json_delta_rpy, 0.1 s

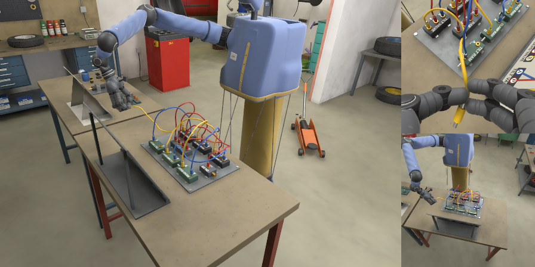R 912 -8 221, -27 35 -90, 79 61 0, 0, tips 0 -10 159, 15 8 160, -15 7 159. Base. Camera 1379 1229 830, -52 -69 -51, -80 60 1

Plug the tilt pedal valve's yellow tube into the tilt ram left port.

{"arm": {"position": {"x": -9.0, "y": 24.0, "z": -3.8}, "rotation": {"roll": 3.9, "pitch": 3.1, "yaw": 0.3}}}
